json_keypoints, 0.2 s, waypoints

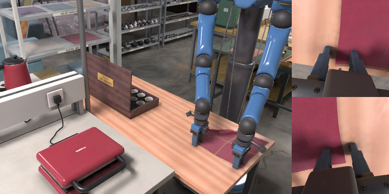R 575 34 13, 0 0 -100, 99 -16 0, 40. L 612 270 13, 0 0 -100, -99 16 0, 40. Base. Camera 1724 462 927, -73 -49 -48, -57 82 3
{"right": {"points": [575.6, 33.9, 133.1, 545.9, 38.6, 13.1, 604.9, 29.0, 13.0]}, "left": {"points": [611.4, 269.5, 133.2, 582.1, 274.5, 13.1, 641.1, 264.7, 13.2]}, "base": [0.0, 0.0, 0.000]}

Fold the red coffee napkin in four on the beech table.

{"right": {"points": [575.6, 34.0, 130.7, 565.5, 35.3, 10.7, 585.2, 32.0, 10.7]}, "left": {"points": [611.5, 269.8, 131.1, 601.7, 271.3, 11.1, 621.4, 268.1, 11.1]}, "base": [-0.1, -0.2, 0.000]}
